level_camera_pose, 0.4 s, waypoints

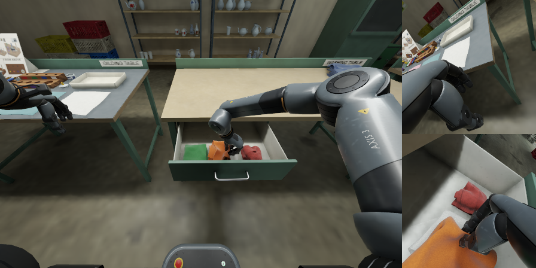R 148 544 434, -15 98 10, 98 16 -7, 3, tips 17 32 125, 24 51 125, 6 53 125, -13 48 121. L -469 297 349, -1 100 0, 44 1 -90, 54, tips 17 -11 124, 27 -82 125, 6 -82 125, -16 -82 121. Base. Head 0 45. Camera 1236, 0 71 71, 100 0 0
R537636358485598510598516493003t500500500i500500500m500500500r500500500 L383574337499600500544501410054t500500500i500500500m500500500r500500500 B500500500 E500500

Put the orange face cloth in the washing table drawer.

R535629359484598510598516493000t505543480i498478489m500490494 Lm500499500r500501502
